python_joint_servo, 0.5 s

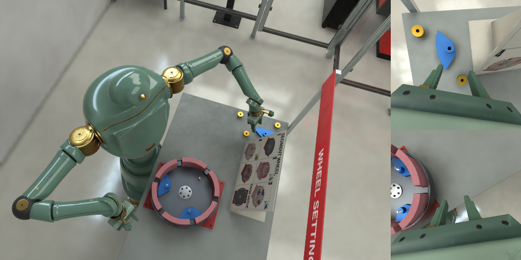R joints 105 78 -107 135 -133 81 26, 403 -303 1030, 37 8 -93, 20 -98 0, 39. L joints 105 87 -120 98 -118 58 11, 439 545 945, 35 7 -93, 19 -98 0, 60. Torso joints 371. Base. Camera 654 -259 2307, -28 34 -90, 68 73 6
right.servo_j([1.841, 1.364, -1.871, 2.353, -2.324, 1.406, 0.453])
right.gripper.move(0.039)
left.servo_j([1.826, 1.524, -2.099, 1.704, -2.057, 1.013, 0.198])
left.gripper.move(0.060)
torso.move(0.371)
base.move(0.000, 0.000, 0.000)

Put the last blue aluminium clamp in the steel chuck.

left.servo_j([1.761, 1.380, -2.087, 1.432, -1.856, 0.932, 0.051])
